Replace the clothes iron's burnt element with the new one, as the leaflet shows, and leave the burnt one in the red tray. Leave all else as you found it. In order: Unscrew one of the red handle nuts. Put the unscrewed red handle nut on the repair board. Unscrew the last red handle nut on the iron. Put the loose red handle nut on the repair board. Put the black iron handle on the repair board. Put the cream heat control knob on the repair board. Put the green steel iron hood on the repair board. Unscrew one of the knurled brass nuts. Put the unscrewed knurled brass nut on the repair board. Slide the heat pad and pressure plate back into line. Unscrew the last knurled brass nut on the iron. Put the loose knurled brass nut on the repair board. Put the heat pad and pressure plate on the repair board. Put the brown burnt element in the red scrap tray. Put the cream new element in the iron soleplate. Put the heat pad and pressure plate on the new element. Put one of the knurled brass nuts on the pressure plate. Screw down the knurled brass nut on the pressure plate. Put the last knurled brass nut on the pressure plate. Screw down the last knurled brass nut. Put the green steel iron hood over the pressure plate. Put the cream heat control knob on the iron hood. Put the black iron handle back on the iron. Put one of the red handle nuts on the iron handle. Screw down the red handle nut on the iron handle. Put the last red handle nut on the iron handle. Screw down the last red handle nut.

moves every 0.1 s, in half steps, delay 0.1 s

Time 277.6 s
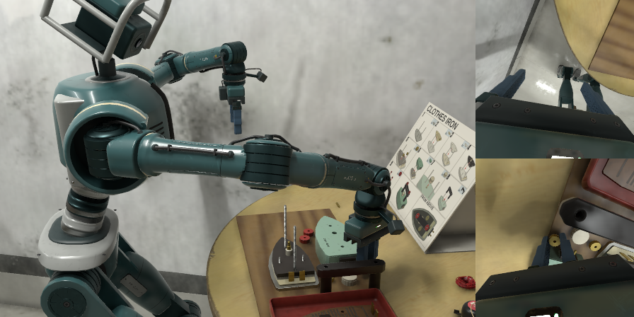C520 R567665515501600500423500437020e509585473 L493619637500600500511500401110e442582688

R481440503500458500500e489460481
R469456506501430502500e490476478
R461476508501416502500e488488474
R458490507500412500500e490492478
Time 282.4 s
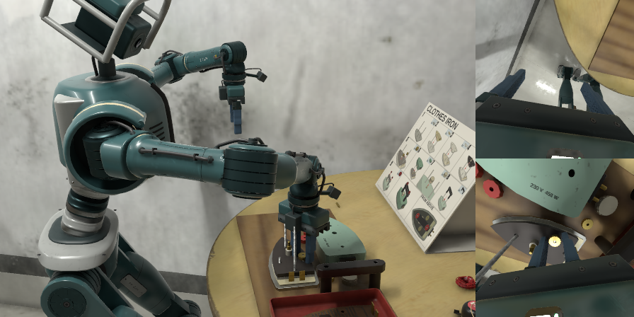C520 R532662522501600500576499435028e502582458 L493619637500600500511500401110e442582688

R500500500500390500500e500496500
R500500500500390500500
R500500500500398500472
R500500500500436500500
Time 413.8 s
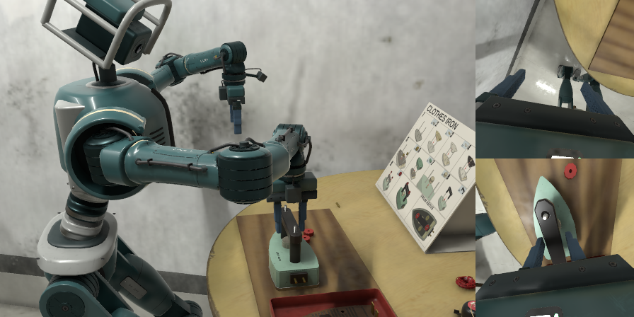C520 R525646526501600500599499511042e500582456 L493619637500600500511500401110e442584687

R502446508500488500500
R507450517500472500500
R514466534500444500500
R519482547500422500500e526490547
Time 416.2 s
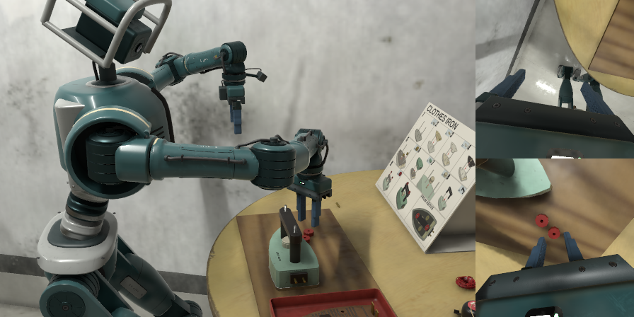C520 R540661564501600500435501576036e513594495 L493619637500600500511500401110e442584687

R499514498501500502500
R501530497
R502532499
R500526500
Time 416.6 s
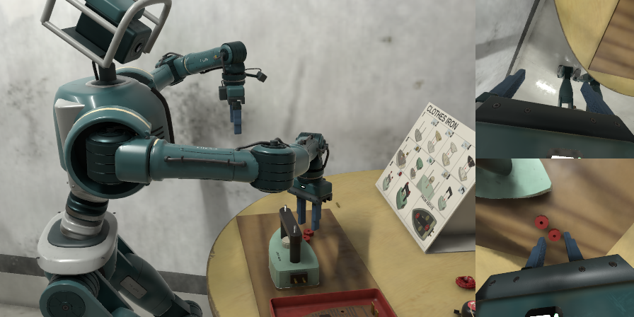C520 R541665564500600500435500576036e513596495 L493619637500600500511500401110e442584687

R500520500
R502516499
hold
R500502500
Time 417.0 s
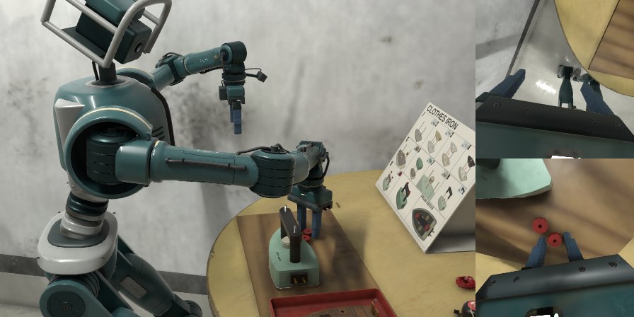C520 R541669564500600500435500576036e513599496 L493619637500600500511500401110e442584687

R500500500500500500464
hold
hold
hold
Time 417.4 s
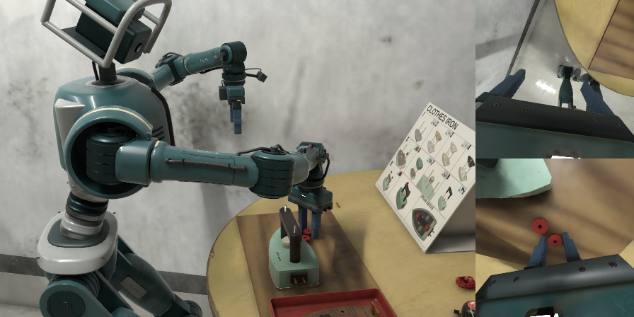C520 R541670564500600500435500576027e512599496 L493619637500600500511500401110e442584687

hold
hold
R500480500
R500456500
R500432500
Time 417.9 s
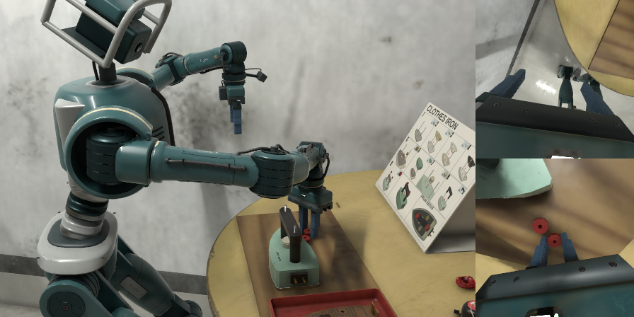C520 R541668564500600500435500576026e513598495 L493619637500600500511500401110e442584687

R500418500e503450494
R500406500
R499398498
R496400493
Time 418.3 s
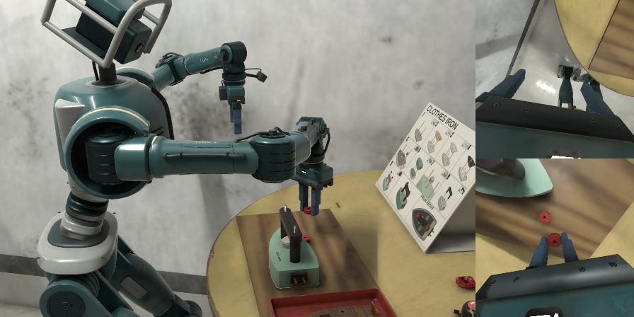C520 R541651564500600500435500576026e513589494 L493619637500600500511500401110e442584687

R494410481500498500500
R488428452500496500500
R481448424500494500500e486470424
R476468406498492501500e478478409
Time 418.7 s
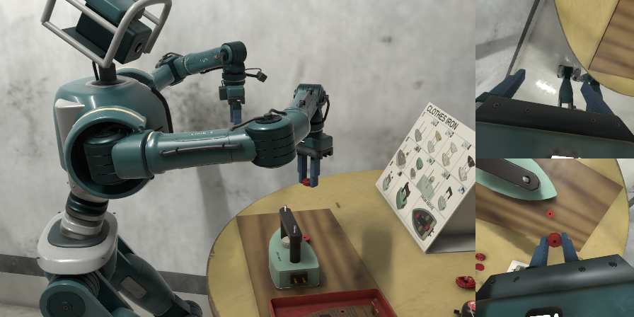C520 R539631559500600500434500575026e512580488 L493619637500600500511500401110e442584687

R472484399498492501500
R473494396498492501500
R473498396500492500500
R472500399500492500500
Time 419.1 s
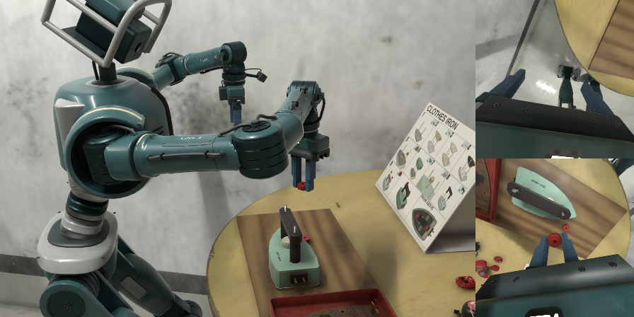C520 R533626537501600500429501571026e506578467 L493619637500600500511500401110e442584687

R474502402498492501500e448506417
R479502420498494501500e453504434
R485502442e464504456
R493502470498498501500e480502477
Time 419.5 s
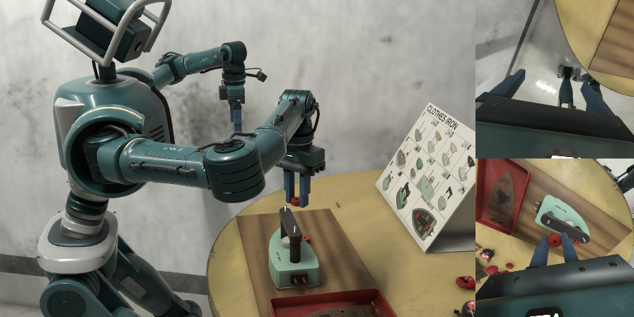C520 R528626517501600500426501567026e495579449 L493619637500600500511500401110e442584688

hold
R500500500
hold
R500504500
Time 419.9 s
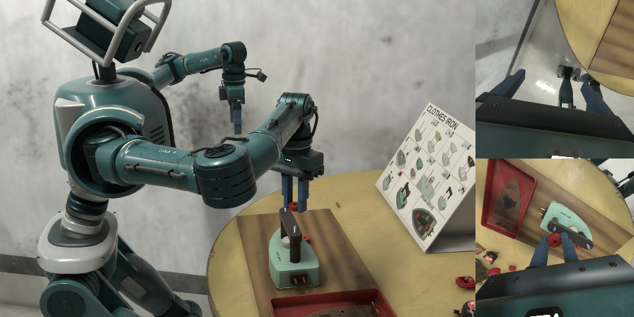C520 R527626513501600499425501566026e492579446 L493619637500600500511500401110e442584688

R501524502
R501542502
R500542500502498499500
R500532500
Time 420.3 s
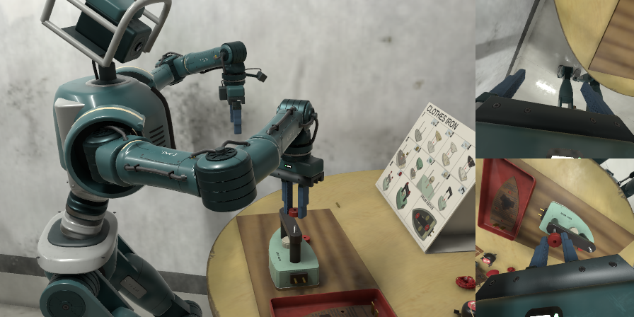C520 R527631513501600499425501566026e493582446 L493619637500600500511500401110e442584687

R499522498
R500516500
R500508500
hold
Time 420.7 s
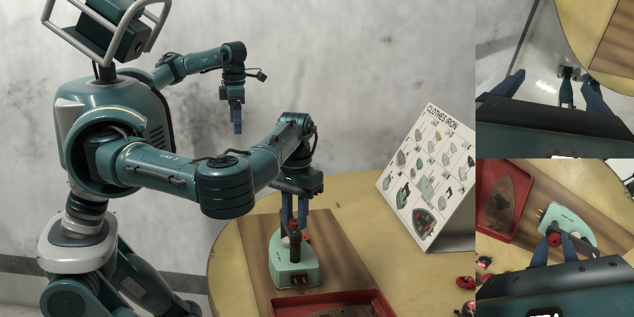C520 R527637513501600500424501565026e492584446 L493619637500600500511500401110e442584687

hold
R500506500
R499512498500508500500
R499510498500548500500
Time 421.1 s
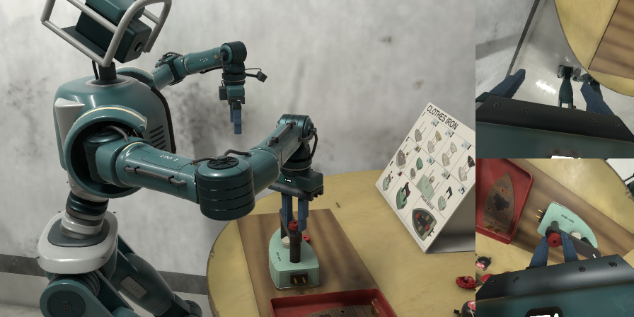C520 R527638513501600500425501566026e492584446 L493619637500600500511500401110e442584687

R499504498501590502500e501498502
R500504500501610502500 Le502502499
R498504501498614501500e500492500
R498504501499614503500
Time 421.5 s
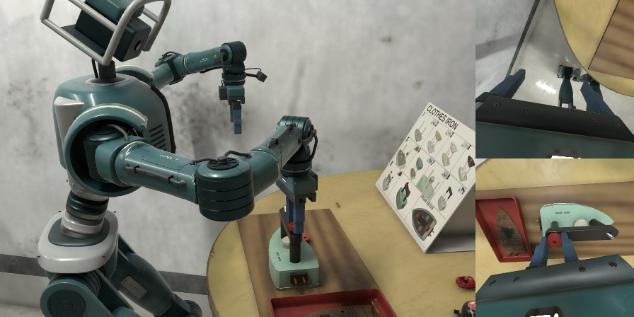C520 R527638513501600500482500598026e492585445 L493619637500600500511500401110e442583688

R498504501501614502500
R498504501501612502500
R498504501501612502500
R498504501501614502500e501498502
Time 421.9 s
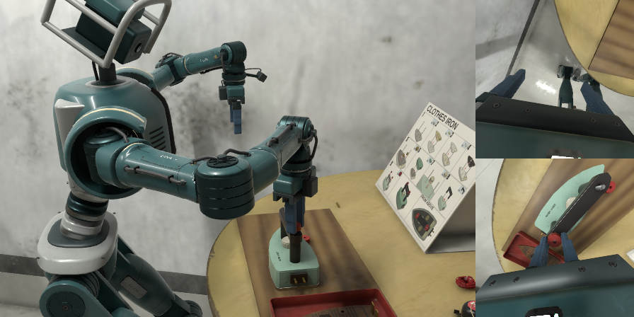C520 R527638513501600500562500578026e492584446 L493619637500600500511500401110e442584687

R498504501501614502500
R498504501501614502500
R499504503501614502500e500496500
R499502503500614500500
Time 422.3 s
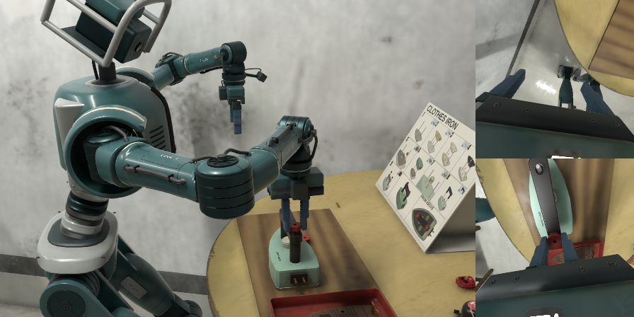C520 R527638512501600499600499504026e492584446 L493619637500600500511500401110e442584687

R499502503500614500500
R501502502503612501500
R501502502502612499500e497492499
R501502502500614500500
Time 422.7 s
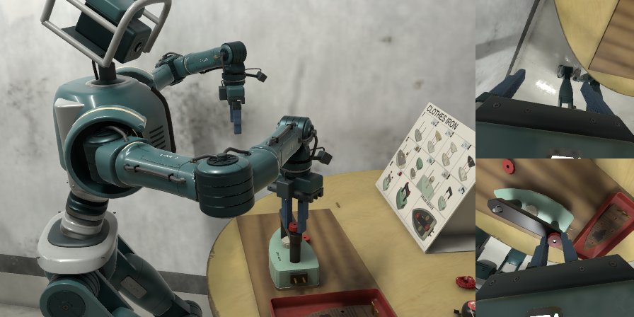C520 R527638513501600500569499427026e492583446 L493619637500600500511500401110e442584687

R501502502500614500500
R501502502500614500500
R501502502500614500500
R500502500500614500500e499494498
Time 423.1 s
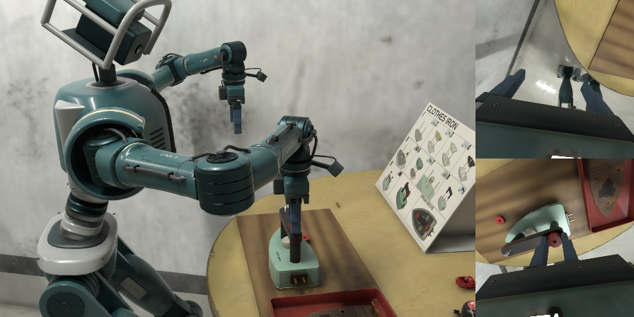C520 R526638513501600500490500401026e492582446 L493619637500600500511500401110e443585687

R500502500500614500500
R500502500500612500500
R500502500500606500500
R500502500500566500500
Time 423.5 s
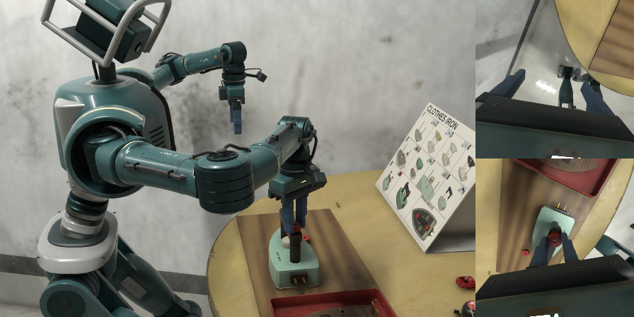C520 R527638513501600500418501442026e492582446 L493619637500600500511500401110e442584687

R500502500500522500500
hold
R500502500500500500500
hold
R500502500500500500510
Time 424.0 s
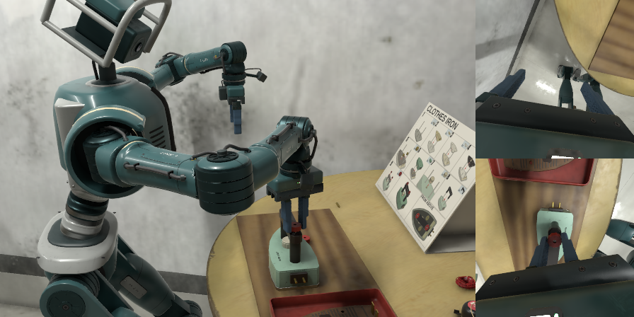C520 R527638513501600500409501459026e492582446 L493619637500600500511500401110e442584687

R500502500500500500507
hold
hold
R500498500500490500500
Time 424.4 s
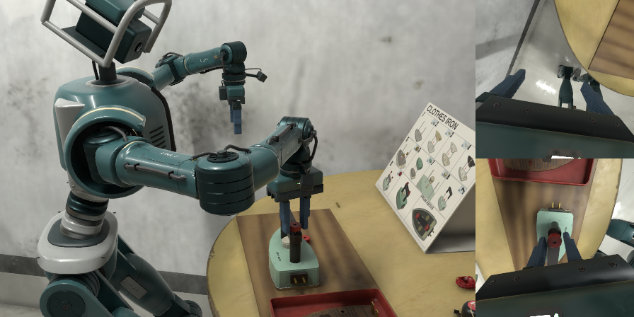C520 R527639513501600500408501460033e492582446 L493619637500600500511500401110e442584687

R500498500500452500500e499496498
R500500500500410500500
R500500500500390500500
R500500500500386500500e499502498
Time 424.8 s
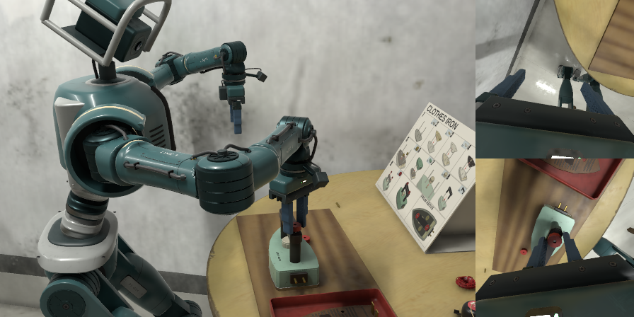C520 R526639513501600500436500423033e492582446 L493619637500600500511500401110e442583687

R502500499500386500500
R500500500500388500500e501500502
R500500500500388500500
R500500500500386500500
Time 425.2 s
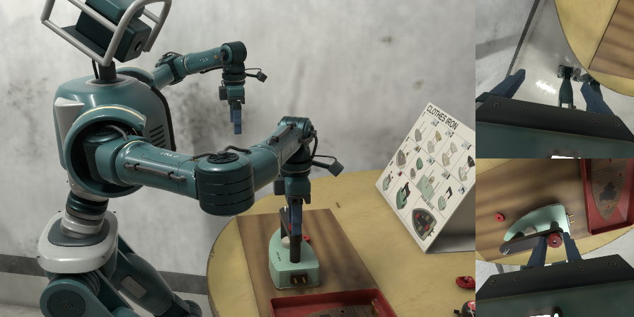C520 R527639513501600500516500401033e492583446 L493619637500600500511500401110e442584688

R500500500500386500500e501500502
R500500500500386500500
R500500500500386500500
R500500500500388500500e500500500
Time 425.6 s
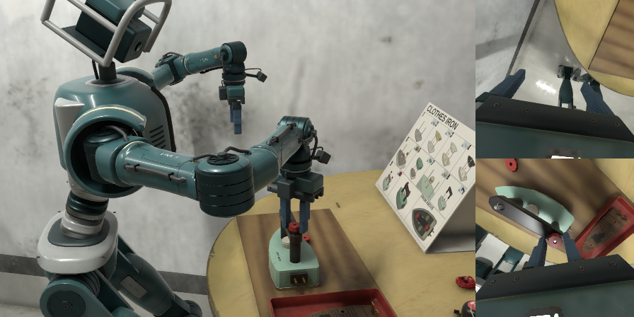C520 R527638513501600500586499448033e492583446 L493619637500600500511500401110e442584687

R500500500500388500500
R500500500500386500500
R500500500500386500500e499500498
R500500500502388499500
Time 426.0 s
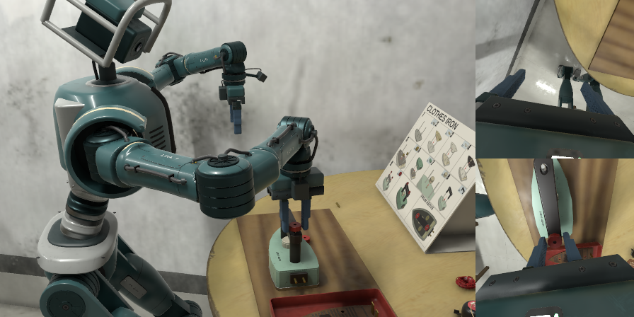C520 R527639513500600500595500531033e492584446 L493619637500600500511500401110e442584687

R500500500502388499500
R499500498499386498500e500502500
R500500500499386498500
R500500500500386500500e500498500
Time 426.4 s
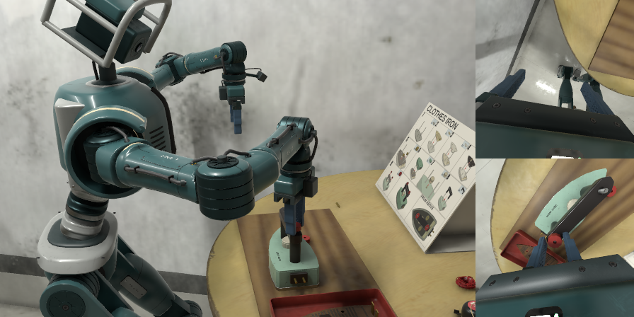C520 R527638513501600500539500592033e492584445 L493619637500600500511500401110e442584687

R500500500500388500500
R500500500500388500500
R500500500500386500500e499498498
R500500500502394499467
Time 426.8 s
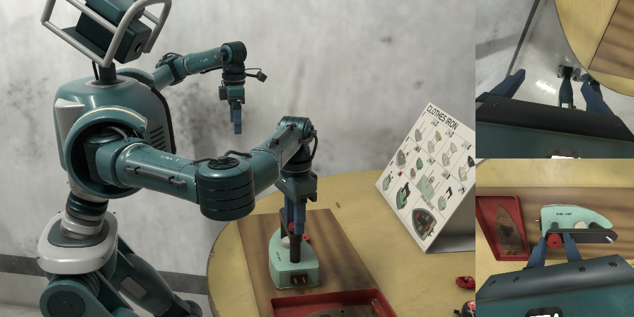C520 R526639513500600500456501590033e492585446 L493619637500600500511500401110e442584687

R500500500502434499500
R500500500500478500500
hold
R500500500500508500500
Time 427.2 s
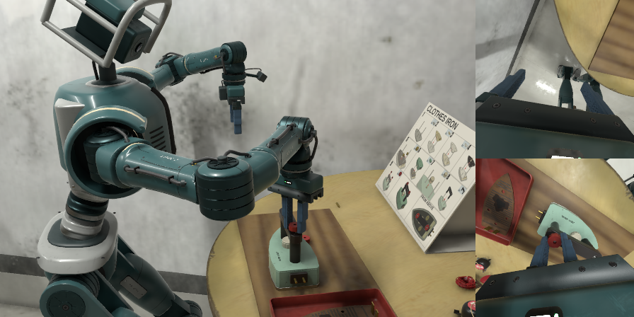C520 R527638513501600500424501565024e492584445 L493619637500600500511500401110e442584687

R500500500500548500500
R500500500500590500500
R500500500500610500500e502498504
R500500500500614500500
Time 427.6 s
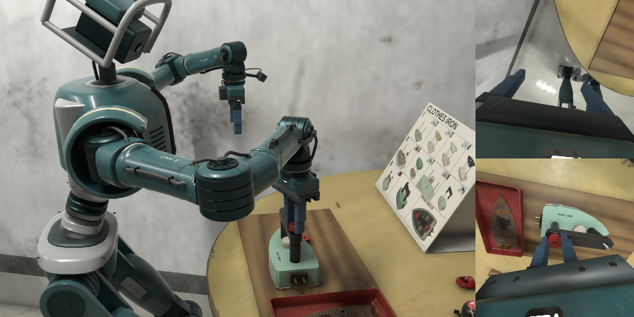C520 R527638513501600500461500592024e492585445 L493619637500600500511500401110e442584687

R500500500500614500500
R500500500500612500500e502496504
R500500500501612502500
R500500500501614502500
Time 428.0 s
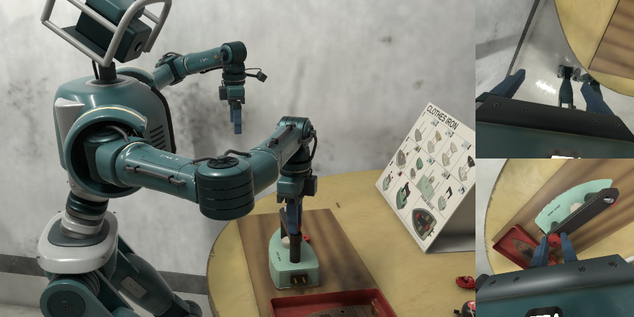C520 R527639513501600500544500590024e492584445 L493619637500600500511500401110e442584687

R500500500500614500500e502496504
R500500500500614500500
R500500500501614502500e500496500
R500500500501614502500
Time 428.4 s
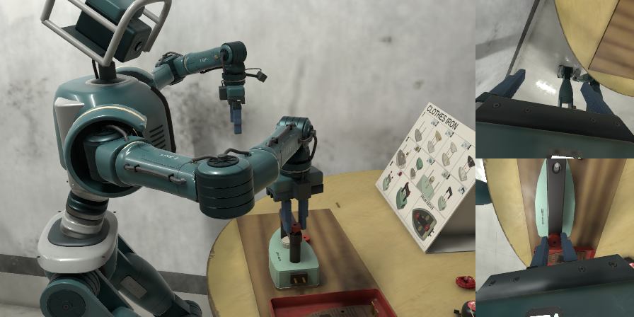C520 R527639513501600500597499525024e492584445 L493619637500600500511500401110e442584688

R500500500501614502500
R500500500501614502500e498492501
R500500500501612502500 Le502504499
R500500500501614502500
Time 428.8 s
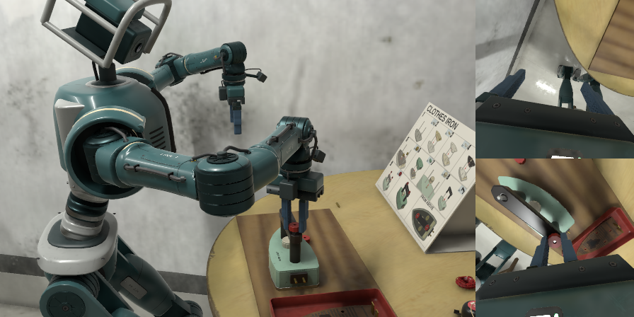C520 R527639513501600500582499443024e492583446 L493619637500600500511500401110e442584687

R500500500501614502500
R500500500501612502500
R500500500500612500500
R498500501500614500500
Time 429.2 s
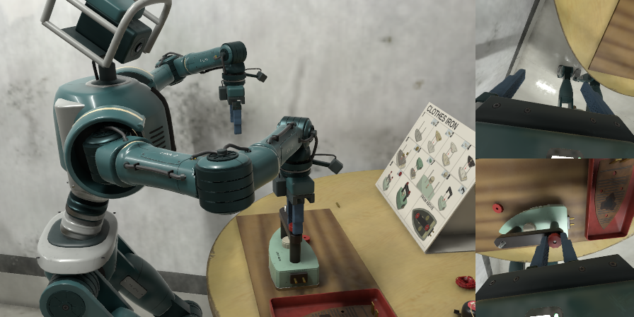C520 R527639513501600499511499401024e492582446 L493619637500600500511500401110e442584687

R498500501500614500500
R498500501500614500500
R500500500502614499500e497492499
R500500500502606499500
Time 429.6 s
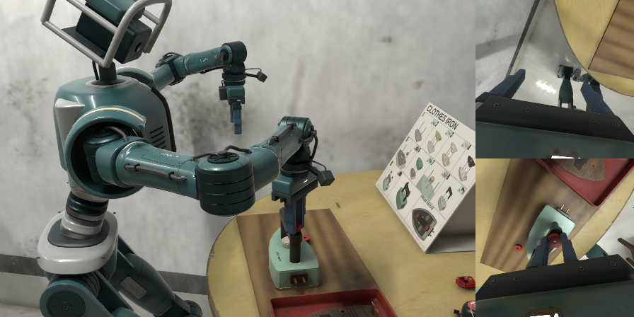C520 R527639513501600499432500427024e492583446 L493619637500600500511500401110e442584687

R500500500500566500500
hold
hold
hold
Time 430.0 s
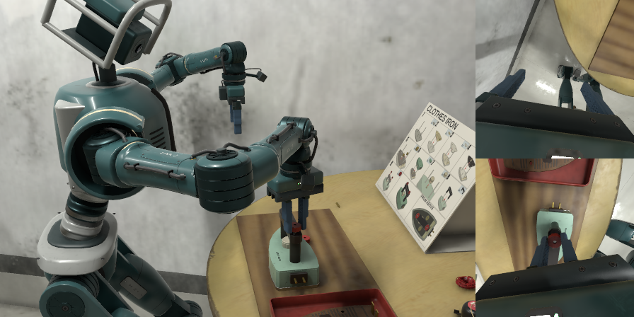C520 R527639513501600500409501459024e492581446 L493619637500600500511500401110e442584687

R500500500500500500510
R500500500500500500509
hold
hold
R500500500500474500500
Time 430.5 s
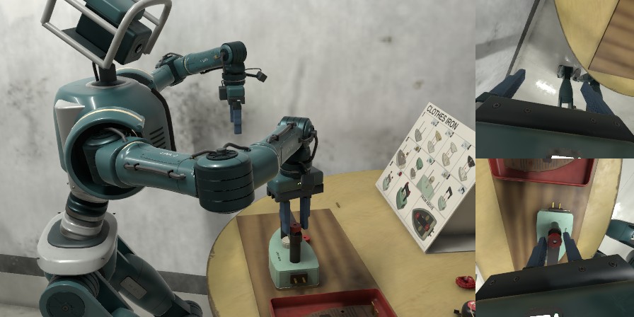C520 R527639513501600500409500459033e492581446 L493619637500600500511500401110e442584687

R500500500500430500500
R500500500502398499500
R500500500502388499500e500502500
R500500500500386500500
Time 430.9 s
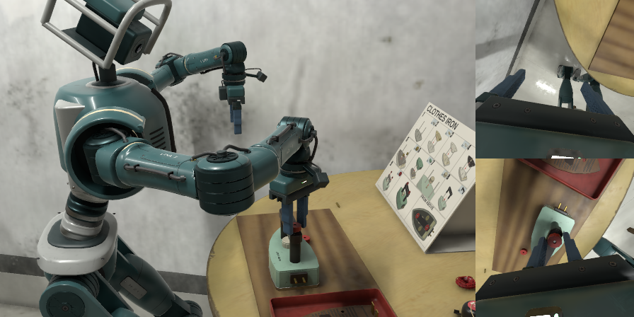C520 R527639513501600500436501423033e492583445 L493619637500600500511500401110e442584687

R500500500500386500500
R500502500500386500500e502500504
R500500500500388500500
R500498500500388500500
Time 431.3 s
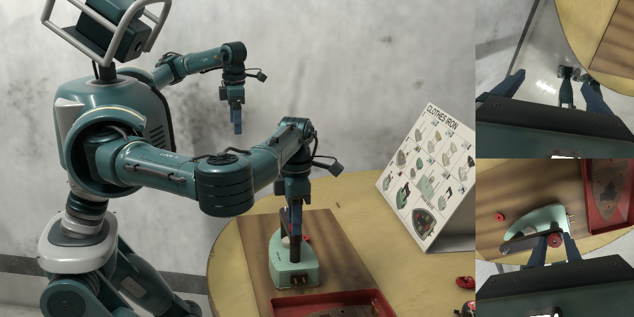C520 R527639513501600500517500401033e492583445 L493619637500600500511500401110e442584688

R500500500500386500500e499498498
R500502500500386500500
R500500500499386498500
R500500500499388498500
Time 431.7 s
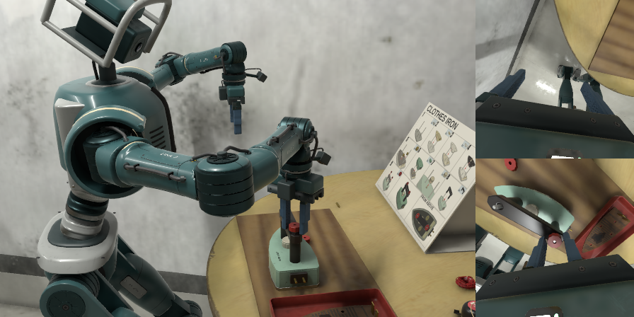C520 R527639513500600500585500448033e492583446 L493619637500600500511500401110e442584687

R500500500500388500500e500500500
R500500500500386500500
R500500500500386500500
R500500500500386500500e500500500
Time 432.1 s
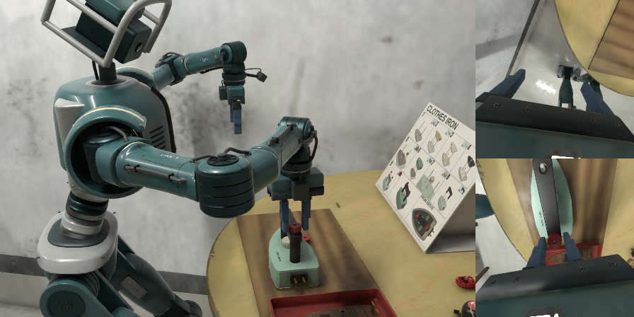C520 R527639513501600500595499530033e492584446 L493619637500600500511500401110e442584687

R500500500500386500500
R500500500500386500500
R500500500500386500500
R500500500502388499500e497496499
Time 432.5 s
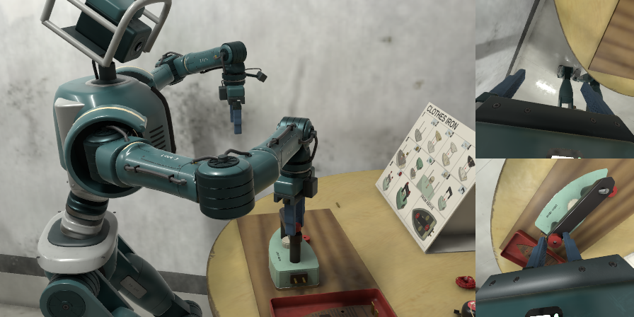C520 R526639513500600500539500592033e492584446 L493619637500600500511500401110e442584687

R500500500502388499500 Le500500500
R500498500500386500500
R500498500500386500500
R500502500500412500467
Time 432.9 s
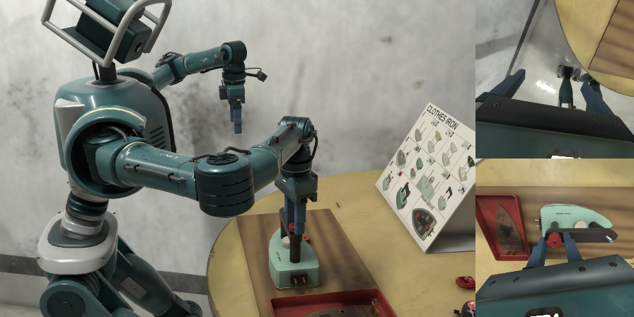C520 R527638513501600500456500590033e492583446 L493619637500600500511500401110e442583687

R500500500500458500500
R500500500
hold
R500500500500526500500
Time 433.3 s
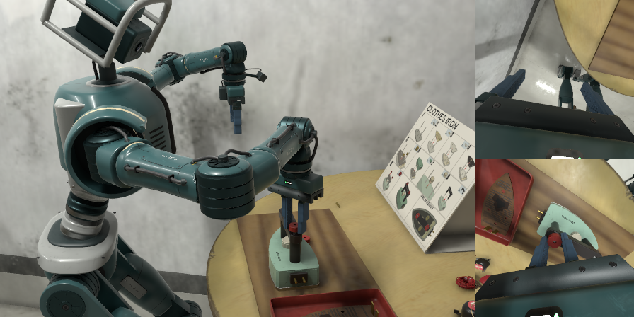C520 R527639513500600500424500565026e492584446 L493619637500600500511500401110e442584687

R500500500500572500500
R500500500500604500500
R500500500500612500500
R500500500500612500500e501496502
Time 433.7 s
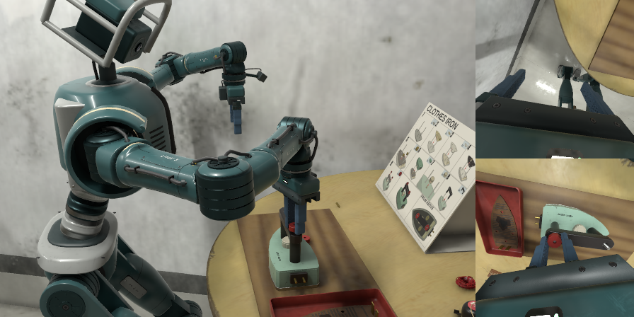C520 R527639513501600500461500592026e492585446 L493619637500600500511500401110e442584687

R500500500500612500500
R500500500500614500500
R500500500500614500500e501498502
R500500500500614500500 Le502504499
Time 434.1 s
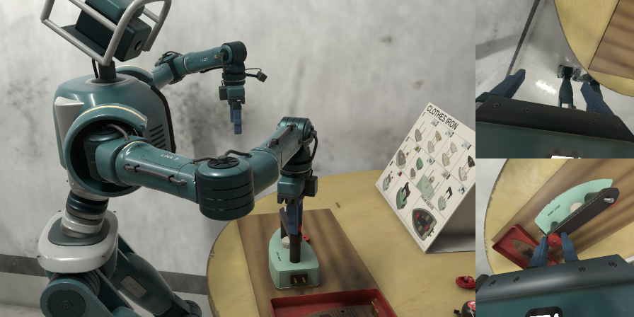C520 R527639513501600500544500590026e492584445 L493619637500600500511500401110e442583688

R500500500500614500500e500496500
R500500500501614502500 Le504504498
R500500500501614502500e502494504
R500500500500614500500 Le502504499
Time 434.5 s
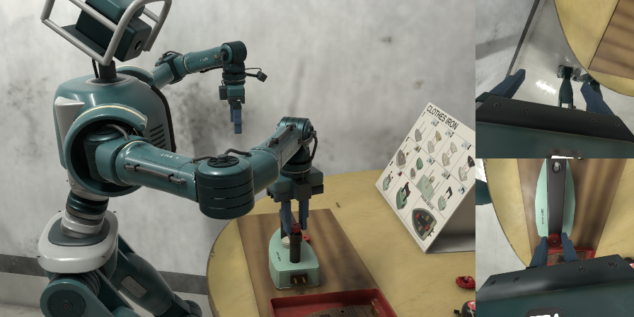C520 R527639513501600500597499525026e492584445 L493619637500600500511500401110e442583687

R500500500500614500500e502494504
R500500500501614502500
R500500500501612502500
R500500500501614502500e502496504
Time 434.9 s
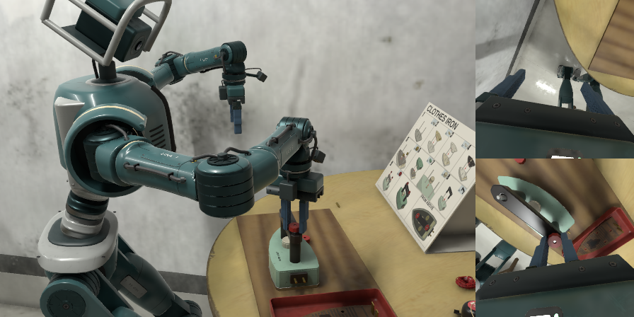C520 R527639513501600500582499443026e492583445 L493619637500600500511500401110e442583688

R500500500501614502500 Le502504499
R500500500501614502500e498492501
R500500500501614502500
R500500500501614502500
